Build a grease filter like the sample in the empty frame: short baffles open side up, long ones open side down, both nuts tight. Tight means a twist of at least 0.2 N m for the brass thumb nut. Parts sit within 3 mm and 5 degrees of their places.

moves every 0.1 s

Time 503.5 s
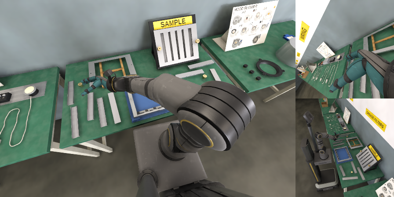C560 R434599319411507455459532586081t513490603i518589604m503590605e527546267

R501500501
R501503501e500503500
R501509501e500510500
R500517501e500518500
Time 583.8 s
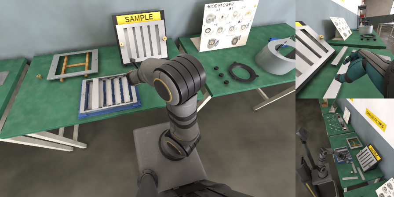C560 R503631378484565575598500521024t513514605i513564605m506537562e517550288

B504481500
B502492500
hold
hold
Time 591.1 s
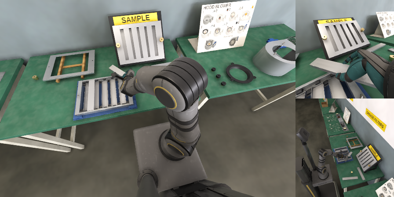C560 R463633366440563549562499578019t513518605i513561605m506538553e516549285

R463501478499522501500
R463501476500522500500
R464501476500522500500
R464500475500521501500
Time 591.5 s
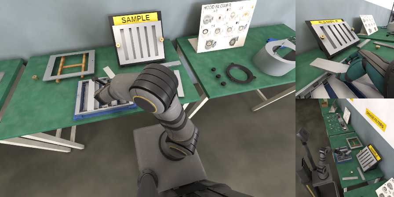C560 R450633358456563564582499558019t513518605i513561605m506538553e503555286

R464500476500521501500
R464501476500521501500
R465503477500521501500
R466507477500519501500
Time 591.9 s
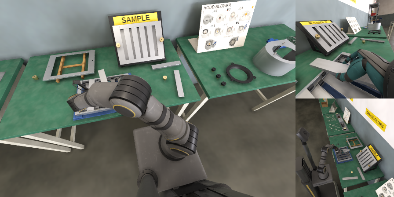C560 R437634350474563573594500534019t513518605i513561605m506538553e489565287

R472511481500515500500
R481514487
R490513494501503500500t503514497i501487497m500500499
R496508498
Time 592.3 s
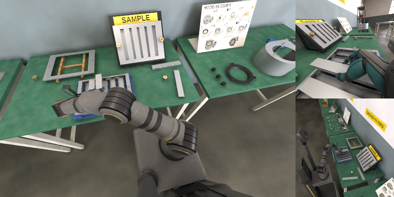C560 R429639344484563576598499521019t513518605i513561605m506538553e480577286

hold
hold
R501499501
hold
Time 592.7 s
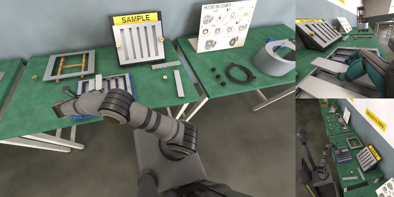C560 R429640344484562577598499521019t515518605i513561605m506538552e479577286

hold
R502501500498498499500
R502504499496497498500
R502507499t500513497
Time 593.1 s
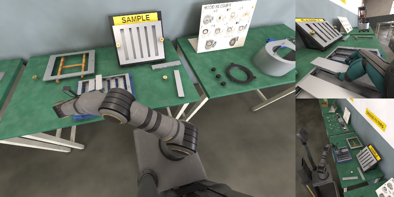C560 R429640344483564575597499523019t515518605i513561605m506538552e480577287

R501508499498499499500
R501506498
R501504498
R501504499499500500500
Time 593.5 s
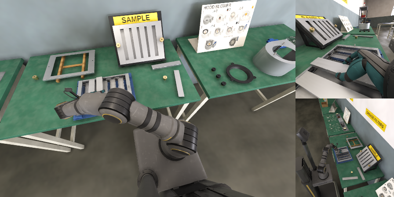C560 R429643343483565574597498524019t514518605i513561605m506538552e479577287

R501506500498500500500
R501507501497500499500
R501507501
hold
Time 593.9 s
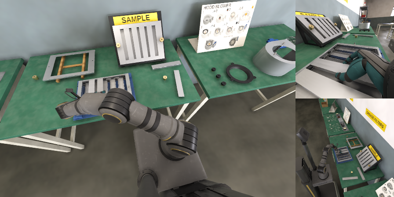C560 R429645343484567572597498524019t515518605i513561605m506538552e479579287

R501503501499500500500
hold
hold
R501496501
R501490501
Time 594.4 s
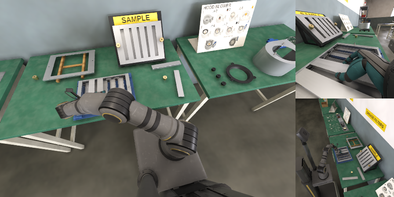C560 R429645343484568572597498524019t515518605i513561605m506538552e479578288

R501486501
R501486500
R501491500
hold
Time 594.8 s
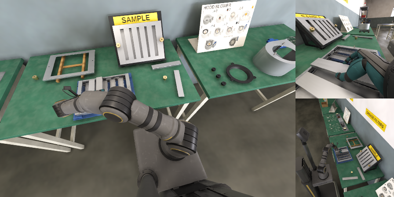C560 R429641343484568572597498524019t514518604i513561605m506538552e480576287

hold
Rt499513497
hold
hold
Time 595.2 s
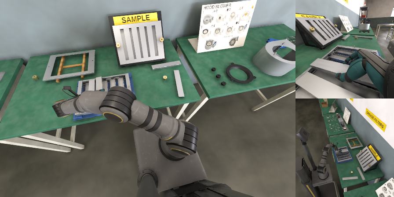C560 R429641343484568572597498524019t513518604i513561605m506538552e480576287

R500500501503501501500
R500501501505501502500
R500504501
R501507501
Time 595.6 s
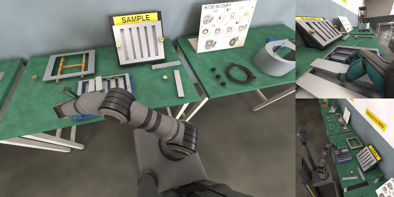C560 R429642343484564575597499523019t512518604i513561605m506538552e480577287

R501506499
R501504498
R501504498499500500500t502513497
R501507500498500500500
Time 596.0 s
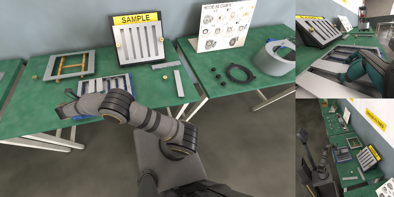C560 R429644343484565574597499523019t513518604i513561605m506538552e479578287

R501507500497500500500
R501507500
R501507501498500499500
hold
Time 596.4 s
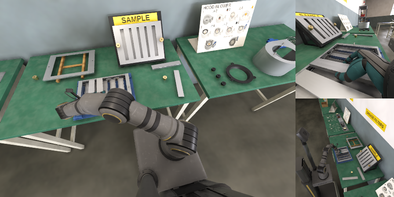C560 R429645343484566573597499523019t516518604i514561605m505538552e479579288

hold
Rt497513498
hold
R500503501
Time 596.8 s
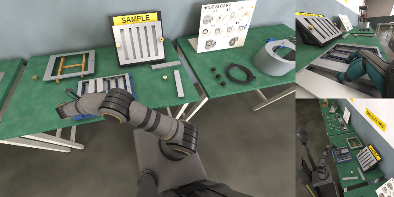C560 R429645343484567573597499523019t516518605i514561605m505538552e479579288

R500498500
R500492500
R500488501
R501486501
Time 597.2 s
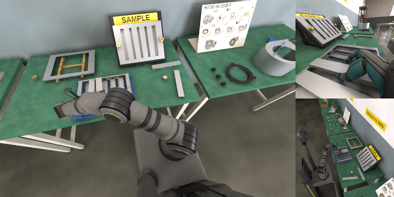C560 R429642343484567573597498523020t513517605i513561605m506538552e480578287

R502490501
hold
hold
hold
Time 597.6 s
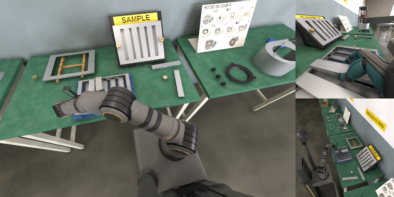C560 R429641343484567573597498523020t512517605i513561605m506538552e480577287

R500500501505503499500
R499502501508506497500
R499506501507505497500
R500508500
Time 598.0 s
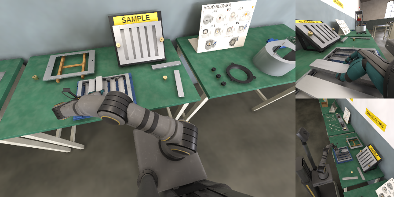C560 R429642343490562578598494517020t512517605i513561605m506538552e477581287

R501506499
R501504498t502514497
R501505499499500500500
R501507500498500500500
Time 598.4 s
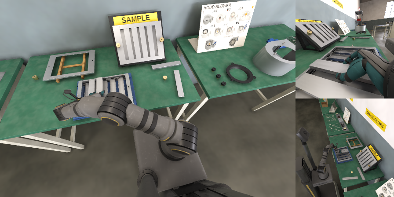C560 R429644343490562578598494517020t513517605i513561605m506538552e477583287

R501507500497500500500
R501506500
hold
R501501500
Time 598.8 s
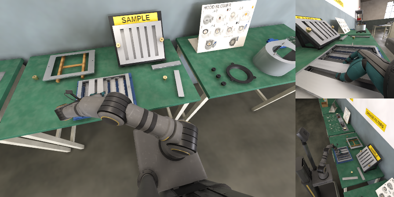C560 R429646343490564577598494517020t513517605i513561605m506538552e476584287

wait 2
R501500500t500507499i500493499
Rt499500500i500499500
Rt500499500i500501500
Rt500498500i500502500
Rt500498500i500502500
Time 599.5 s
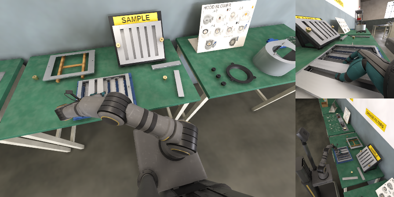C560 R429646342490564577598495517022t514516605i513563605m506538552e476583287

Rt499498500i500502500
Rt499497500
hold
Rt499497499
R500500501
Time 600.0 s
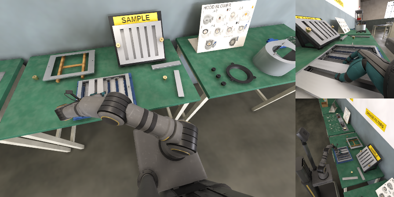C560 R429646342490564577598495517023t514515605i513564605m506538552e476583287

R500494501t498496499
R501484501e503492496
R508473505500496500500e512476496
R521467512499490500500t500500501m500499503e526457497
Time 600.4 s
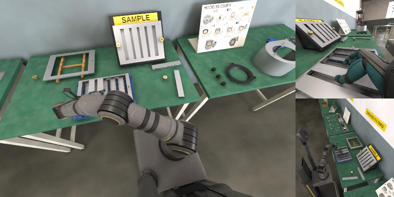C560 R431640343488564576598495520027t512512604i513564605m506538552e478580286

R535471521499484500500t500502501m500499505
R545481527499480500500m500500506
R551492530500479500500t500502500m500500505
R553497531499479500500m500500505
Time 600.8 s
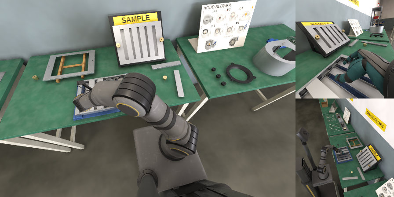C560 R446634353469564570590495544025t513514605i513564605m506537559e494561286

R554500531499479500500
R554500531499479500500m500500503
R554501531499479500500
R553500531499479500500
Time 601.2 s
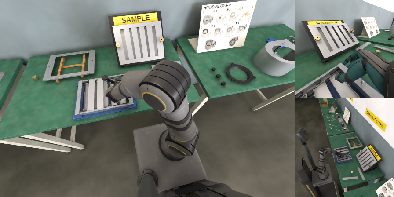C560 R464634364451564559574496567024t513514605i513564605m506537562e510551285

R551500530499479500500
R550500529499479500500
R547500528499480500500
R544500526498482500500
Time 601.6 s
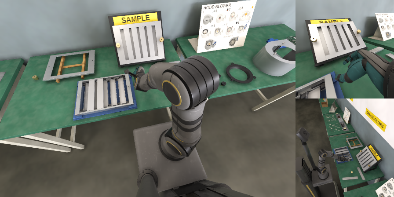C560 R481634375437564544555497584024t513514605i513564605m506537562e522548285

R541500524499483500500
R539500524499483500500
R539500524499483500500
R539500525499483500500
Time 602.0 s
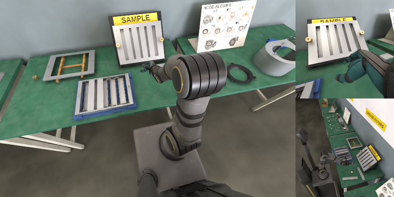C560 R494633382431565531539497592024t513514605i513564605m506537562e527549290

R543501527499481500500
R547501529499479500500
R551501530499478501500
R551501531499478501500
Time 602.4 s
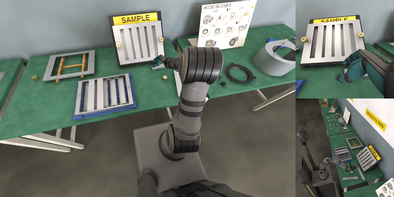C560 R513633393424564510512498599024t513514605i513564605m506537562e533554303

R550502531499478500500
R550503531499479500500
R545506528499480500500
R538510524499483500500
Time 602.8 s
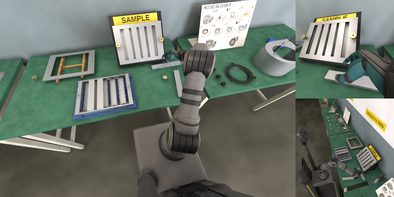C560 R530635404424564488485500599024t513514605i513564605m506537562e542568319

R526515516500488500500
R516516509
R507511504501498500500
R502505502
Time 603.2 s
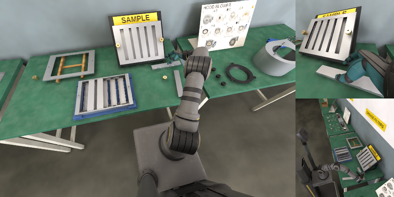C560 R536640406425564482477500597024t513514605i513564605m506537562e547579326

hold
hold
hold
R500506502t500496500i500504500
R501513503
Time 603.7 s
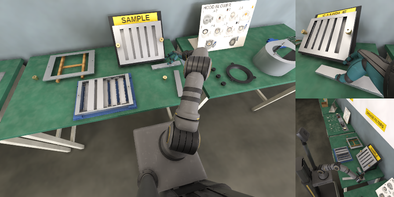C560 R536642407426564482477500597026t513513605i513566605m506537562e547580327

R501520503499500501500
R501521502
R500517501
R500512500
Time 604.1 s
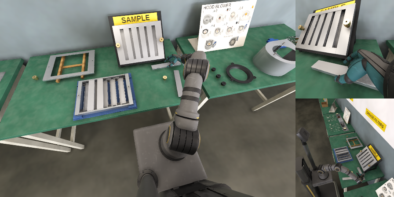C560 R536649408425564482477500597030t513511605i513568605m506537562e548585329

R500507500
hold
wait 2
Rt500504500i500497500
Rt500506500i500495500
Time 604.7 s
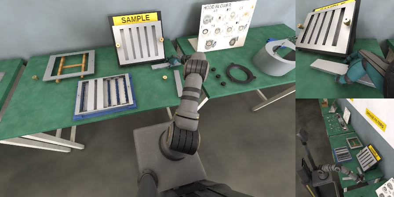C560 R536650408425564482477500597029t513511605i513568605m506537562e549586329

hold
Rt500505500i500495500
Rt500504500i500495500
Rt500499500i500495500
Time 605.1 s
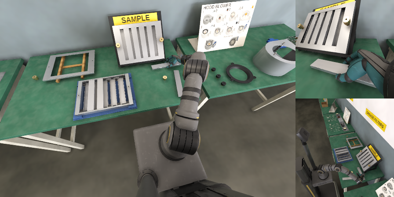C560 R536650408425564482477500597021t513516605i513562606m506537562e549586329

Rt500503499i500497499
Rt501508498i501493498m500500498
Rt501514497i501490497m500500497
Ri501489498
R500498500i501488498m500500497
R500490500m500500497
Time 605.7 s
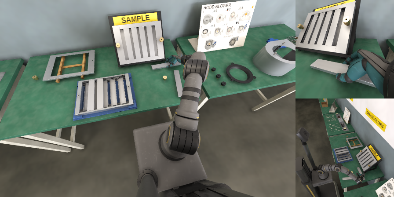C560 R536650408425564482477500597019t513517604i513561605m506537559e549586329

R500480500
R500469500m500500497
R500463500
R500463500
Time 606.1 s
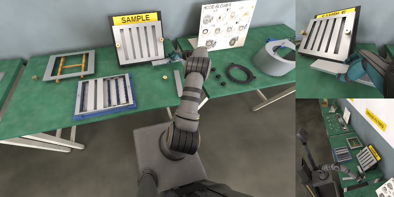C560 R536638408425564482477500597019t513517604i513561605m506537556e548581327

R500469499m500500498
R500481500
hold
Rm500501498
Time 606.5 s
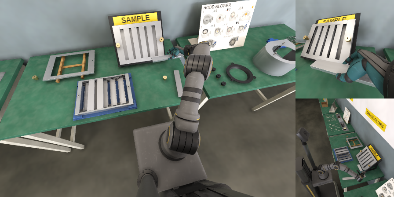C560 R536632408425564482477500597019t513517604i513561605m506537553e547577325

R500499500
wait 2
B499507500
B498519500
B497532500
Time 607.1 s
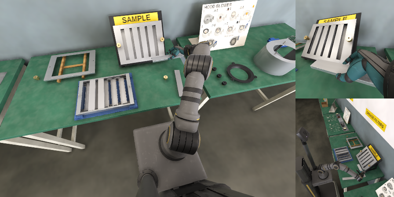C560 R536632408425563482477500597020t512517604i513561605m506538552e546577325

B496544500
B495553500
B494559500
B494562500
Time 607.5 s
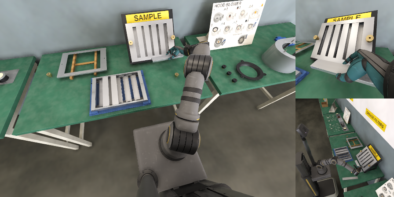C560 R536632408425564482477500597020t513517604i513561605m506538552e547577325

B494562500
B494558500
B494551500
B496542500
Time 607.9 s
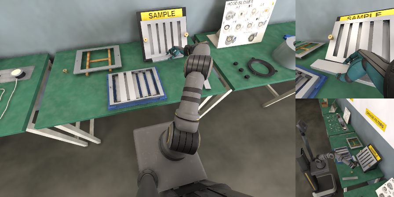C560 R536632408425564482477500597020t513517604i513561605m506538552e547577326

B497531500
B498518500
hold
hold
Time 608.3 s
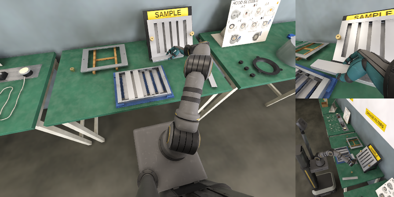C560 R537632408425564482477500597020t513517604i513561605m506538552e547577326

hold
hold
R489500496
R479500492500501500500
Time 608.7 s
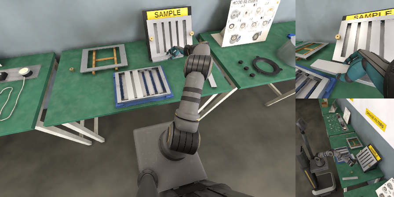C560 R535632407425564482477500597020t512517604i513561605m506538552e546577325

R470500488500505500500
R468500486500509500500
R471500486500514500500
R475500486500518500500
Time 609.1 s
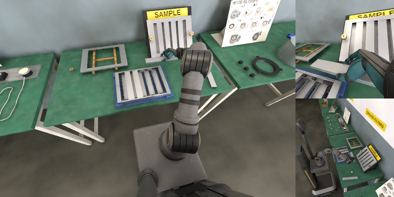C560 R524632403423563490487500599020t512517604i513561605m506538552e540567319

R478500486500521500500
R479500486500522501500
R479500485500522501500
R479501485500521500500
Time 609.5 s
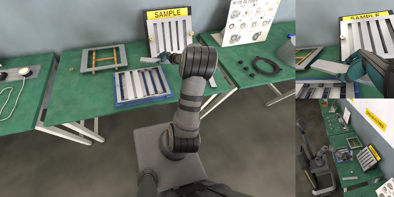C560 R517633400423563509511500599020t512517604i513561605m506538552e535557308

R480501484500521500500
R481501483500521500500
R482500482500522500500
R482500481500522500500
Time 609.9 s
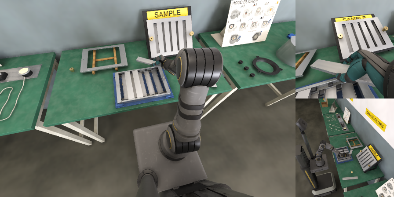C560 R509633393429562532541499591020t512517604i513561605m506538552e530551298

R483500480500522501500
R485501480500522501500
R487501479500522501500
R488500478500522500500
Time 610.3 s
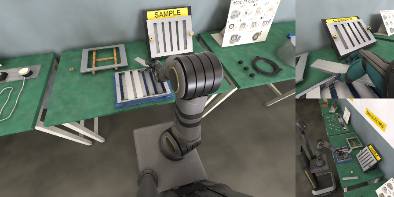C560 R503633386440562551564500577020t512517604i513561605m506538552e525549290

R490500477500523500500
R492500477500523500500
R494501477500523500500
R495501477500523500500
